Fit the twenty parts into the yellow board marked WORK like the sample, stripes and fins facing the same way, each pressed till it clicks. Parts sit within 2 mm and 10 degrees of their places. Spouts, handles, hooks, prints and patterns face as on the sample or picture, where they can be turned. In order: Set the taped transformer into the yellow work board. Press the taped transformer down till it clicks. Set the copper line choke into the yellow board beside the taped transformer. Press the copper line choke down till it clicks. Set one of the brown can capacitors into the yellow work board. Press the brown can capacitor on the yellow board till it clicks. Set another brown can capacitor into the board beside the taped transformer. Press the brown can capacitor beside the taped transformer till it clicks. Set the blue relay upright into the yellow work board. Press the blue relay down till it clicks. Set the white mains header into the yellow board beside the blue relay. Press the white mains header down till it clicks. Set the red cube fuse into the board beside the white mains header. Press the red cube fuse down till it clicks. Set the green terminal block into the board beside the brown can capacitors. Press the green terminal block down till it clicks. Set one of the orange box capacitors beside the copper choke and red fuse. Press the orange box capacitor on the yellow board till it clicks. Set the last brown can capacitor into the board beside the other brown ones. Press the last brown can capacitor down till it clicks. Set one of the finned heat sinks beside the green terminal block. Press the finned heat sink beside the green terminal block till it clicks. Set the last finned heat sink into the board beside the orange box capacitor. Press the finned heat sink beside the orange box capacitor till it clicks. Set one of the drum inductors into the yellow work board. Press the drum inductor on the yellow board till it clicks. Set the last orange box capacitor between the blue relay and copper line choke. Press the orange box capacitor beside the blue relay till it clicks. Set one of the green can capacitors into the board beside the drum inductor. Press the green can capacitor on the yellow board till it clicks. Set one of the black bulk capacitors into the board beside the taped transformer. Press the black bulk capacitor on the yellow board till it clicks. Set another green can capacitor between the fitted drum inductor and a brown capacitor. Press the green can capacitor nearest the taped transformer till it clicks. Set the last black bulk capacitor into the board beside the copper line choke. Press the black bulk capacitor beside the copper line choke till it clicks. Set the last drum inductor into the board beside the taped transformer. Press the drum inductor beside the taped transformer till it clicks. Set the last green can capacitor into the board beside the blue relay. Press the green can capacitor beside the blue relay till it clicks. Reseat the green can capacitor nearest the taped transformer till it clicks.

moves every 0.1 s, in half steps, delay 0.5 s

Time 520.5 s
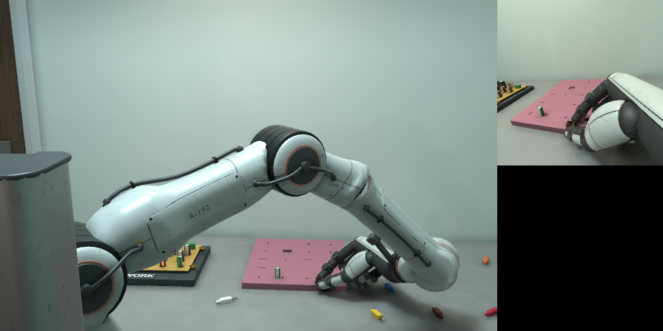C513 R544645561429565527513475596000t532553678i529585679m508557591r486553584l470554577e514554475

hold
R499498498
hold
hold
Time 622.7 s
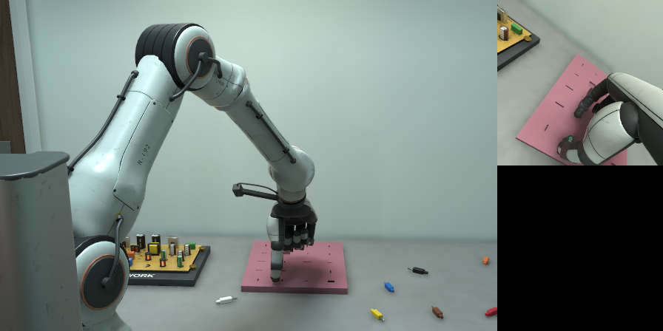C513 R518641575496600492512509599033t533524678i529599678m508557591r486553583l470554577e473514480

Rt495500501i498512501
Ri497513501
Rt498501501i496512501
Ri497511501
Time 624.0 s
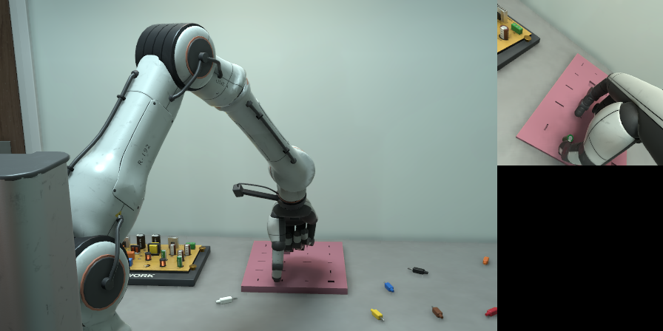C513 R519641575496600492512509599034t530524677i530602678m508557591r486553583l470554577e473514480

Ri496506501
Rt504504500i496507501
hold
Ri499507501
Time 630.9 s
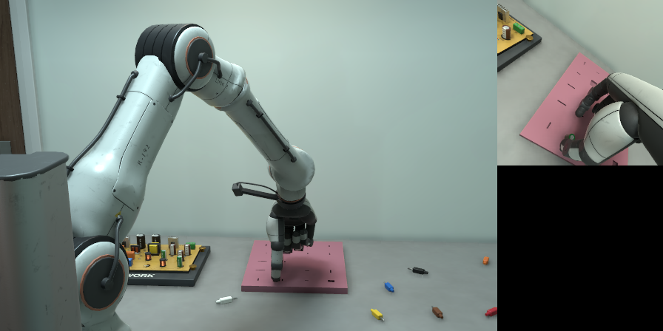C513 R518642575496599490511510599029t530529678i527602676m508557591r486553583l470554577e473514481

Rt499512498i500503501
Rt497512498i497504501
Rt496513498i496505501
Rt496513498i496506501
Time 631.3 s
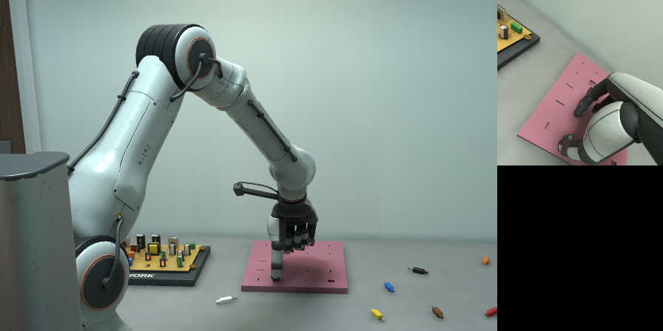C513 R519641575496599490512510599029t534528678i532599677m508557591r486553583l470554577e473514481

Ri497507501
Rt499512498i499508501
Rt501512499i501508502
Rt502511499i503508502
Rt503511498i504507502
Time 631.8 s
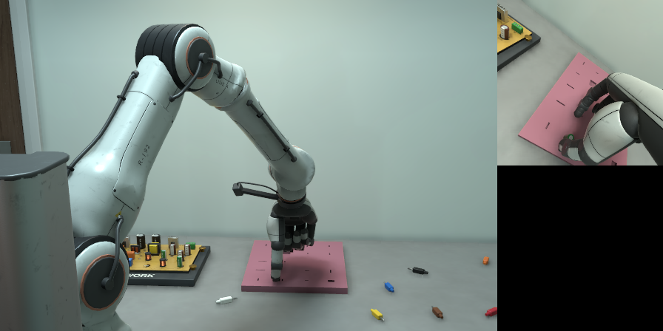C513 R518641575496599490511510599029t531528678i528600677m508557591r486553583l470554577e473514481

Rt504511498i505507502
Rt502511498
hold
Rt499511498i500507501
Rt497511498i497508501
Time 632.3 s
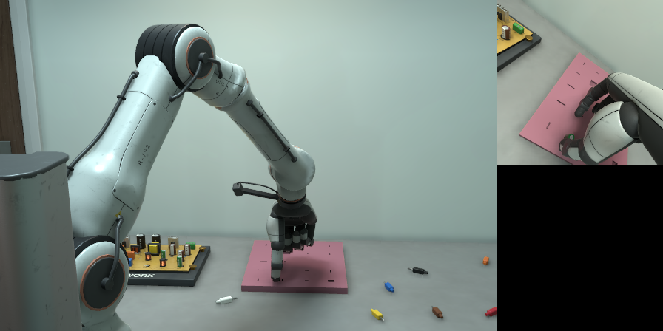C513 R518641575496599490511510599028t532529678i529601677m508557591r486553583l470554577e473514481

Rt495511498i496508501
Rt495511498i496506501
Ri497505501
Rt499511499i499504502
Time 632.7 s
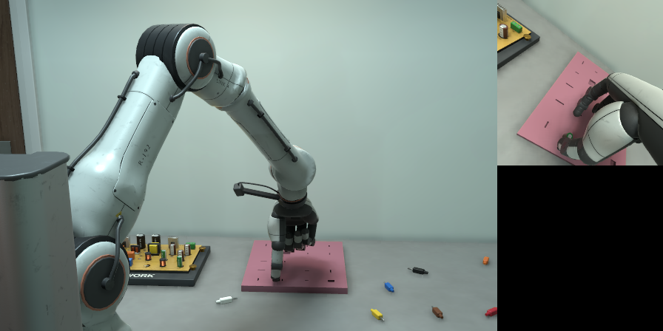C513 R519641575496599490512510599028t535529678i532600677m508557591r486553583l470554577e473514481

Rt501511499i501503502
Rt502511499i503503502
Rt503511498i504505502
Rt503511498i504506502
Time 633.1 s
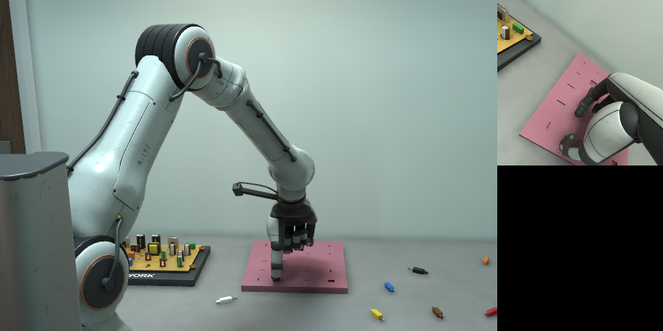C513 R518642575496599490511510599028t530529678i528600677m508557591r486553583l470554577e473514481

Ri504508502
Ri503510502
Rt499511498i500512501
Rt497511498i498514501
Rt496511498i496514501
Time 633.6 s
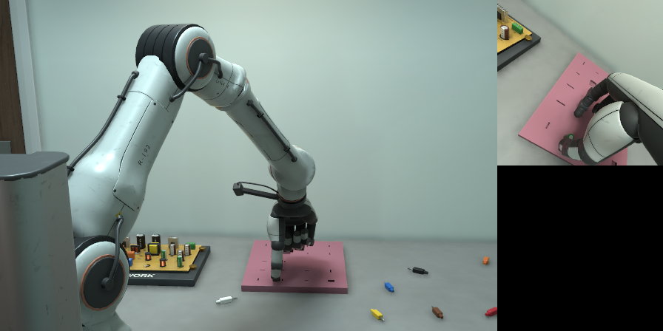C513 R519641575496599490512510599028t533529678i530600678m508557591r486553583l470554577e473514481

Rt502495500i496511501
Rt503488500i496510502
Rt505481499i498508501
Rt502488500i501507502
Rt499500500i504507502
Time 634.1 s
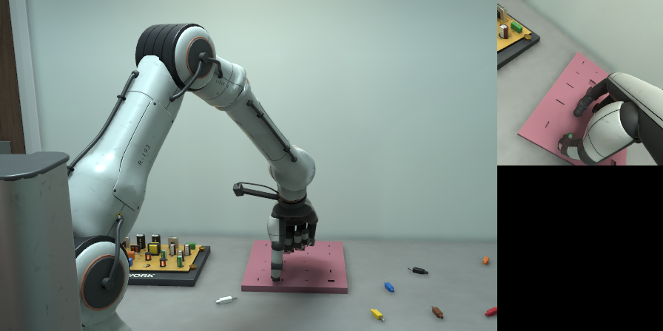C513 R519642575496599490512510599028t533530678i530601677m508557591r486553583l470554577e473514481

Rt497507501i504505502
Rt498507500i505505502
Rt499504500
Ri502506502
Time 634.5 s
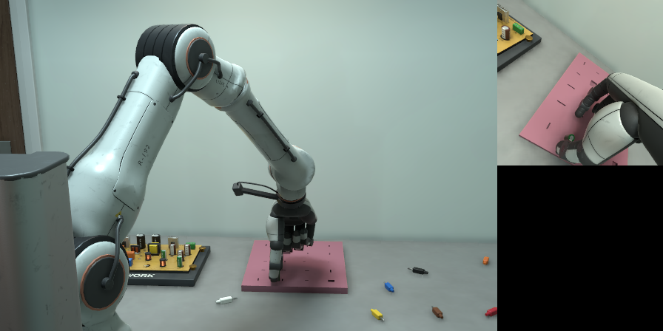C513 R518642575496599490511510599041t536516677i527600677m508557591r486553583l470554577e473515481

Ri500508502
Ri497509502
Ri496510501
Ri496512501
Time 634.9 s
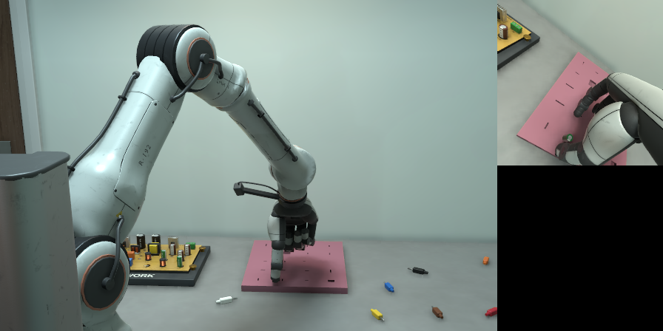C513 R519641575496599490512510599036t534521678i531600677m508557591r486553583l470554577e473515481

Ri497513501
Ri499512501
Ri501512502
Ri504510502
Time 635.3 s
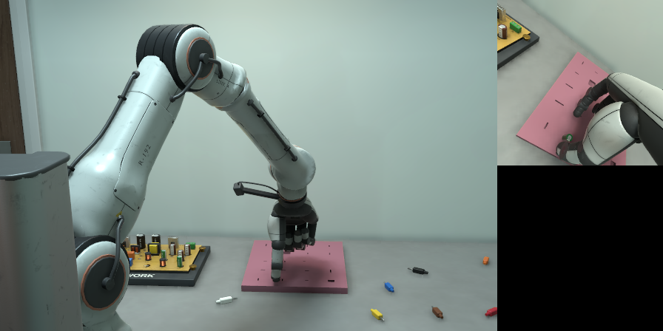C513 R519641575496599490512510599035t533522678i530600678m508557591r486553583l470554577e473514481

Ri505508502
Ri505507502
Ri504505502
Ri501504502
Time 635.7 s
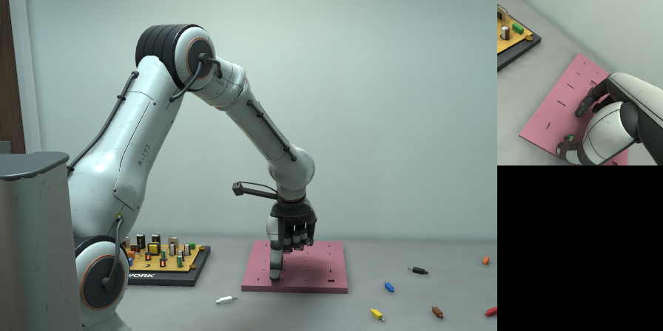C513 R518642575496599490511511599036t533522678i528601677m508557591r486553583l470554577e473515481

Ri499504502
Ri496505501
Ri496508501
Ri496510501
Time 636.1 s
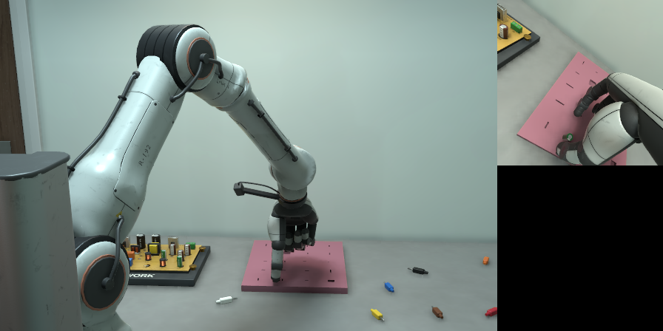C513 R519642575496599490512510599036t533522678i532600677m508557591r486553583l470554577e473515481

hold
Ri500511502
Ri502511502
Ri505510502
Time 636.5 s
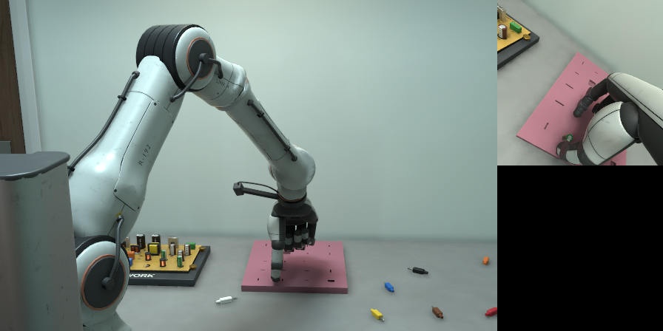C513 R519641575496599490512510599035t533522678i530599677m508557591r486553583l470554577e473515481

Ri505509502
Ri505508502
hold
Ri501507502
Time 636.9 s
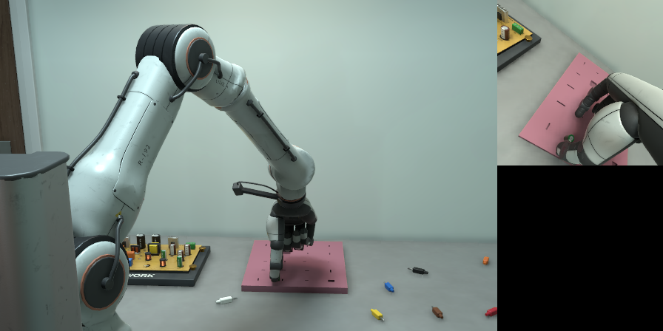C513 R518641575496599490511510599036t533522678i528601677m508557591r486553583l470554577e473515481

Ri498507501
Ri496507501
Ri496508501
Ri496507501
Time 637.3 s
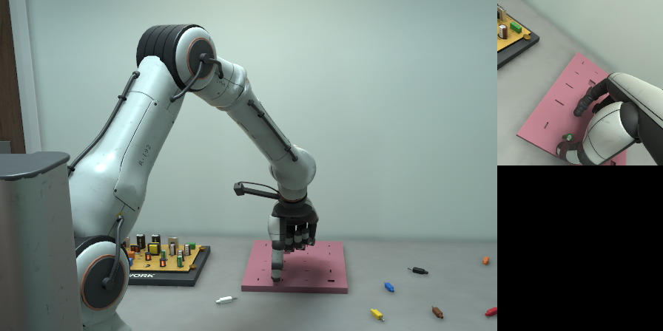C513 R519641575496599490512510599036t533522678i532601677m508557591r486553583l470554577e473515481

Ri498507501
Ri500507502
Ri504506502
hold
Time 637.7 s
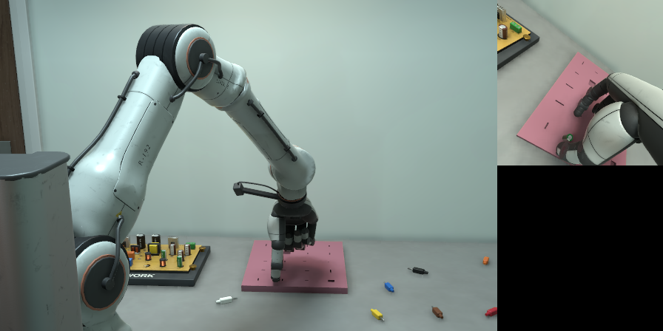C513 R519641575496599490512510599036t533522678i529601677m508557591r486553583l470554577e473514481

Ri505506502
Ri504507502
hold
R493518495493496501500i501509502
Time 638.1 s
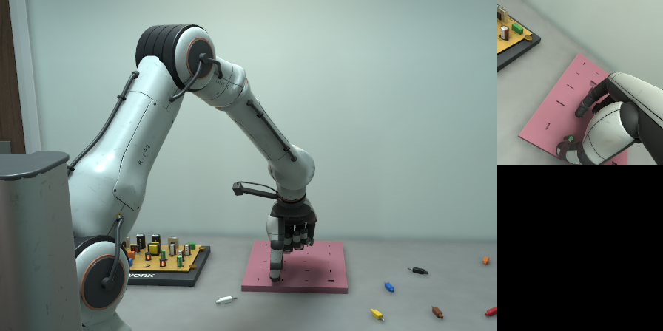C513 R518641575496599490511510599036t533522678i528601677m508557591r486553583l470554577e473515481

R493518495490492501500i499510501
Ri497511501
Ri496513501
Ri496512501
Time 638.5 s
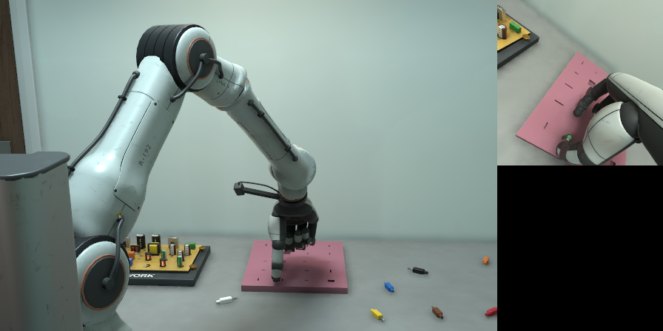C513 R519641575496599490512510599036t533522678i532600678m508557591r486553583l470554577e473515481

hold
R499518496i500510501
Rt496517500i503508502
Ri504507502
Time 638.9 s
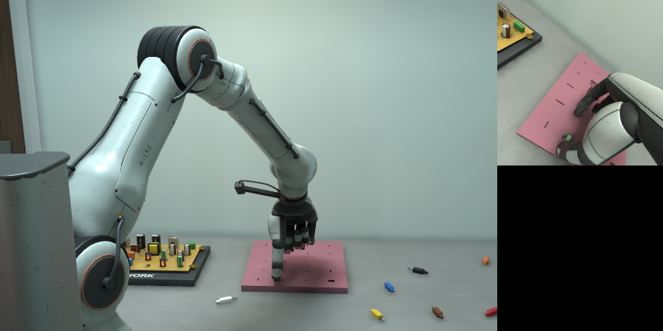C513 R519641575496599488509512599036t533522678i529602677m508557591r486553583l470554577e473515481

Rt497514499i504505502
Rt496520497i505504502
Rt493523496i504502502
Rt493526495i502502501
Rt494527495i500502501
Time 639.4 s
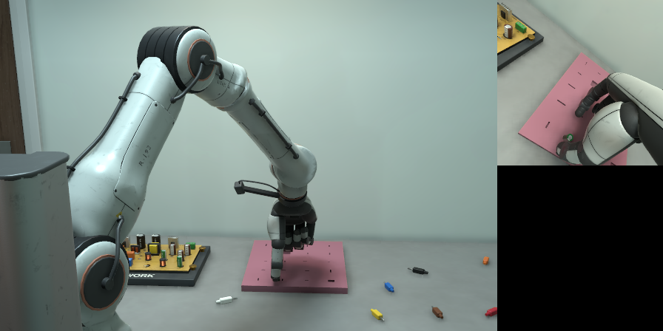C513 R519641575496599488509512599031t532527678i529602677m508557591r486553583l470554577e473515481

Rt495528495i497501501
Rt497528495i496500501
Rt500527494i496499500
Rt502525494i496498499
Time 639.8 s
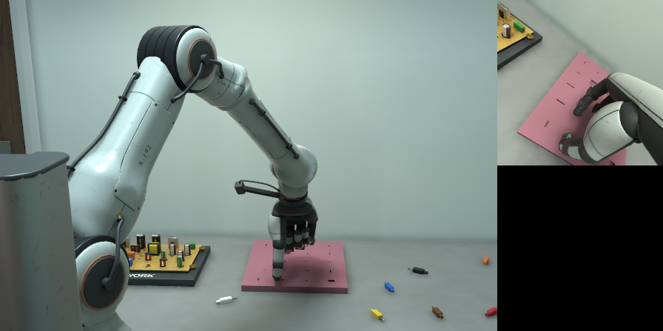C513 R519641575496599488509512599028t531531679i532602678m508557591r486553583l470554577e473515481

Rt505522495i498497499
Ri500497499
Rt504520495i503499500
Rt504518495i504500501
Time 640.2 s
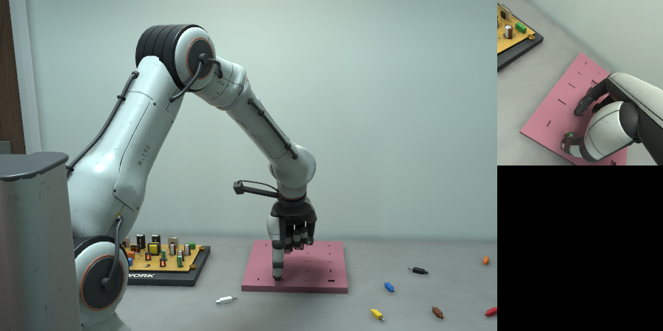C513 R518641574496599488509512599026t528533679i529603679m508557591r486553583l470554577e473515481

Ri504502502
Rt503519495i504502502
Rt502521494i503504501
Rt501523494i501506502
